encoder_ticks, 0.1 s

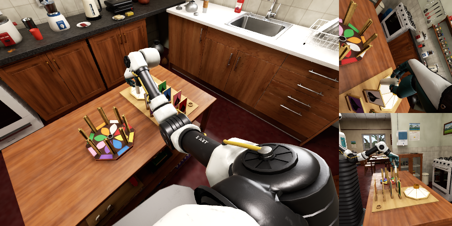R joints 45 7 72 19 -78 -47, 662 -264 1031, 21 -23 -95, 76 65 1, 15, tips 15 30 124, 24 60 126, 6 58 125, -10 42 56, -22 42 51. Torso joints 444. Base. Head -35 50. Camera 56 -48 1542, 52 -37 -77, -58 -82 0
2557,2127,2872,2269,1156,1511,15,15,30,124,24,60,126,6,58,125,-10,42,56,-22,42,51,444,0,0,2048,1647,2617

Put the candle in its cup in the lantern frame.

2580,2081,2837,2230,1167,1511,0,17,43,121,23,52,123,6,54,123,-10,42,56,-21,42,51,444,0,0,2048,1647,2617
